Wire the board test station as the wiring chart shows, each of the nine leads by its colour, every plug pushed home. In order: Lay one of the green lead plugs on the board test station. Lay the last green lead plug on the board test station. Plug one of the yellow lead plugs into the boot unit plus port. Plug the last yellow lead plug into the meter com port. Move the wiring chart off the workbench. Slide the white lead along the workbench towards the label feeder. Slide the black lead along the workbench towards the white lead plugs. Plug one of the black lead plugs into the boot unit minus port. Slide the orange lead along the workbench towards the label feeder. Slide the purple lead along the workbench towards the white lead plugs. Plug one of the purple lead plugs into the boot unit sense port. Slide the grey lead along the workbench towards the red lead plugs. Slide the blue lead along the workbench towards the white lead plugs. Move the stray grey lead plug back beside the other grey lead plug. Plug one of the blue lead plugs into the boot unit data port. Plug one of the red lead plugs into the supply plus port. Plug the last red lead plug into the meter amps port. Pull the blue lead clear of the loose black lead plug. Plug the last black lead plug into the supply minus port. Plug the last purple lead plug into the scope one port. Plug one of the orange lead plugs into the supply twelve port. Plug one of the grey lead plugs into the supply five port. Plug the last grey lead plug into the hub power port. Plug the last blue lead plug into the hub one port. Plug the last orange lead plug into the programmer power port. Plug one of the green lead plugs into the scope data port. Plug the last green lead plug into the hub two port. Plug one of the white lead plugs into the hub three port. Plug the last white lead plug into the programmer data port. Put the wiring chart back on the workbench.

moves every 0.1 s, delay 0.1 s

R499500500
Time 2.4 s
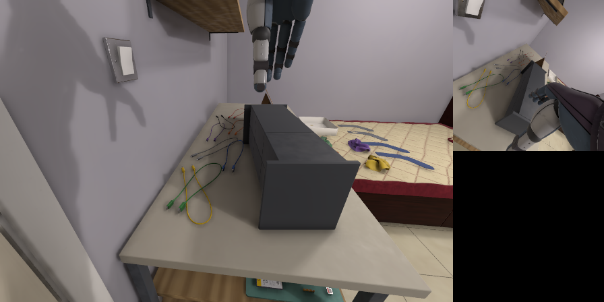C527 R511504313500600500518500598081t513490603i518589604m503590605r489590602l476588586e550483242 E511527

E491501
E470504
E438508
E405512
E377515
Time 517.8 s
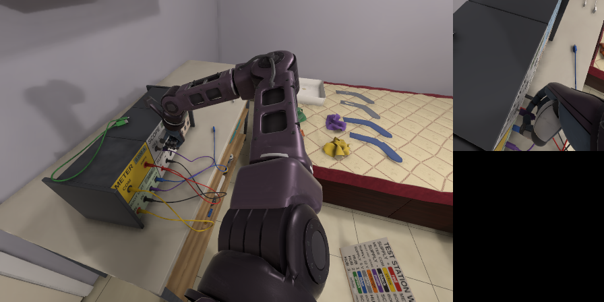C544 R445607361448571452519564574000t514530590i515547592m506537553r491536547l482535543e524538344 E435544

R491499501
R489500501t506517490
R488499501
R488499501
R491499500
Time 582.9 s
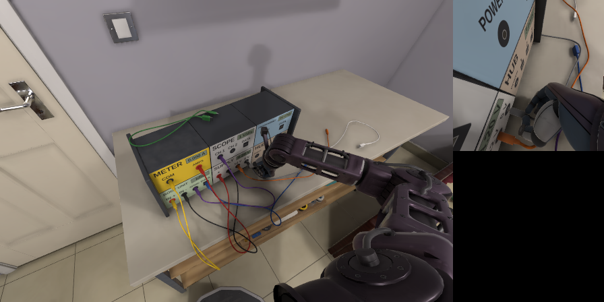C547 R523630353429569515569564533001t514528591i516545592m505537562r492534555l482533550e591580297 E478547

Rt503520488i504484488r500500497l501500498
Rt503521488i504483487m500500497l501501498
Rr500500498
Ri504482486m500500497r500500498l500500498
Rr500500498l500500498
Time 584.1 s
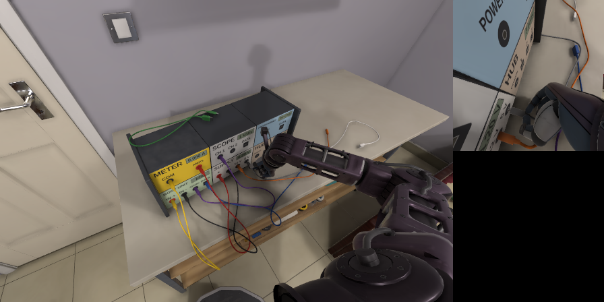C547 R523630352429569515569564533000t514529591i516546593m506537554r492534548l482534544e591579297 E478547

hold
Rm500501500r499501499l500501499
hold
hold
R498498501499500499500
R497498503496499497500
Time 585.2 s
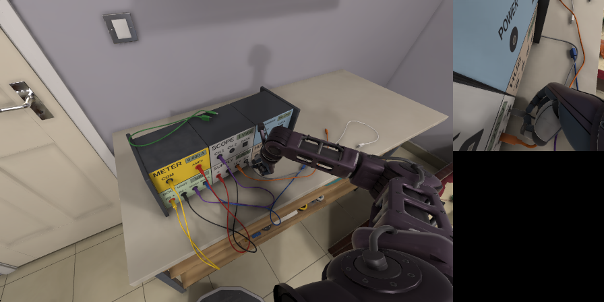C547 R522629354432573511572563528000t512530591i515547593m506538553r491536547l482535543e588579302 E478547

R491500509e495498506
R492500507e496498505
hold
hold
hold
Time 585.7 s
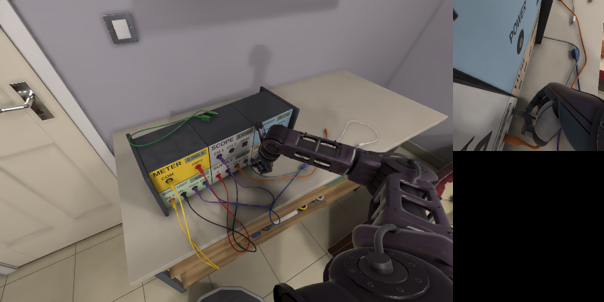C546 R521629356432573511572563528000t511531590i515548593m506538553r491536547l482535543e586577304 E478547

R495500503t503510495i502489494
R497500500t501500500i500499500
R497500499t500498500i499502500
Rt500495500i499504500
Rt500490501i499510499m500499502r500500501l500500501
Rt502493500i499509498m500499505r500499505l500498504
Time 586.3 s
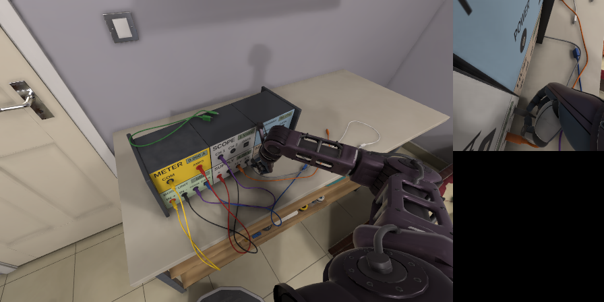C547 R521629354432572511572563529006t511526591i515552593m506538553r491535547l482535543e588577302 E478547

Rt502497500i499506498m500498506r500499504l500499503
Rt502500499i500500499m500499506l501498505
Rm500500504r500498503
R501500499t501500500m500501503l501499503
Rr500499503
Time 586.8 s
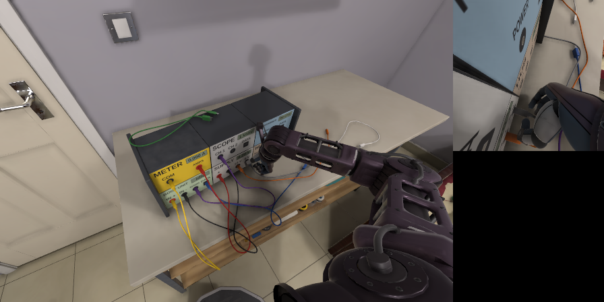C547 R521629354432572511572563529011t514523590i514557591m506536561r491533552l482533548e588577302 E478547

Rl500500501
Rl500500501
Rr500501501
hold
R508493497500500501500t500499500
R524482493499499504500
R539477496497497508500
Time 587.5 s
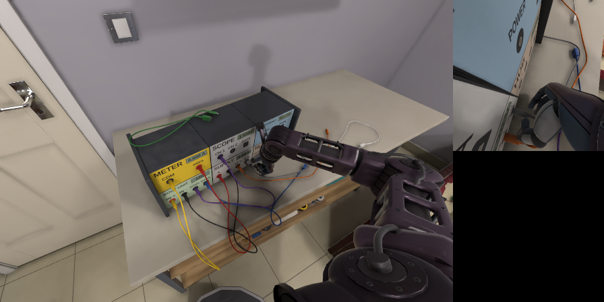C547 R524627354431572511571564529012t514523590i514556591m506537562r492534555l482532550e592573299 E478547

R547480505495495512500
R549485517496493513500
R549488524498492510500
R548491526503491504500
R546493526508489497500
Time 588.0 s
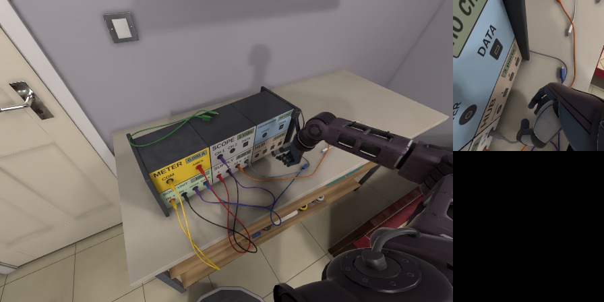C547 R546619359419559500556577531012t514522590i514556591m506537562r492534555l482532550e600563292 E478547

R544494526514488490500
R541493525520489484500
R538494523524490481500
R534495520525491479500
R531496518525493479500
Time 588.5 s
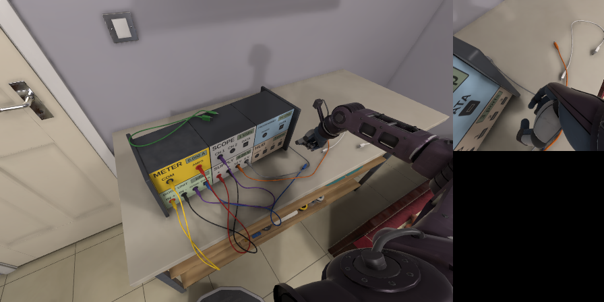C547 R566616371431572503560555558012t514522590i514556591m506537562r492534555l482532550e601561291 E478547

R529496517525494480500
R526496516523494483500
R524496515521495485500
R518497511516496489500
R509498506509498494500
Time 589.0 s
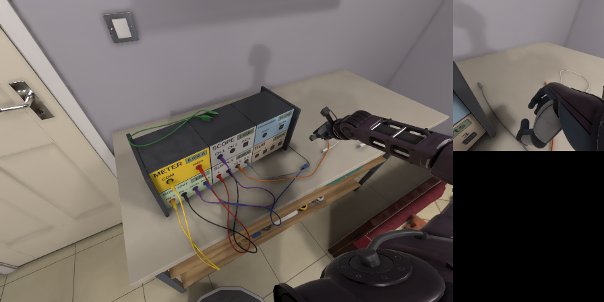C547 R582615381454584528563509577012t514522590i514556591m506537562r492534555l482532550e604557287 E478547

hold
hold
hold
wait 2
R498499499
R497499499
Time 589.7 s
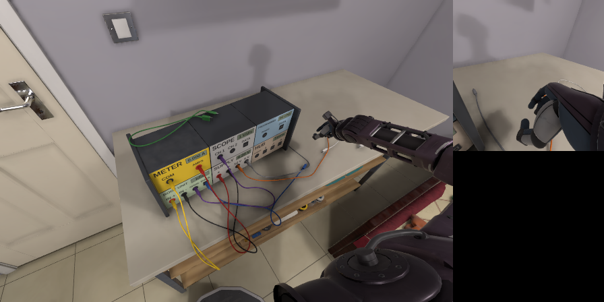C547 R584615382457584534562500579012t514522590i514556591m506537562r492534555l482532550e604556287 E478547

hold
hold
hold
B500497503
B500488511
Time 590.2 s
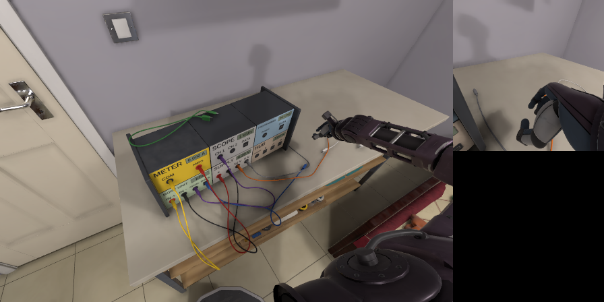C547 R584614382457584534562500579012t514522590i514556591m506537562r492534555l482532550e604556287 E478547

B500475522
B499463532
B499455538
B500452541
B500455538
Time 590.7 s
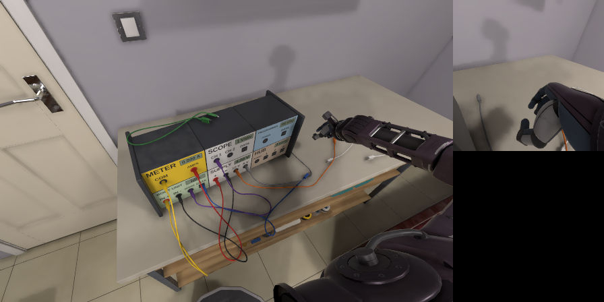C547 R584615383457584534562500579012t514522590i514556591m506537562r492534555l482532550e603557287 E478547

B500462533
B500473524
B500486513
B499492507
R497498498 B496486512
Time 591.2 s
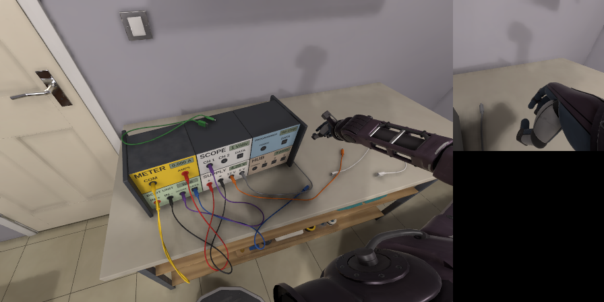C547 R583615382457584534562500579012t514522590i514556591m506537562r492534555l482532550e603556286 E478547

B494473523
B492461533
B491455538
B491453539
B492457536
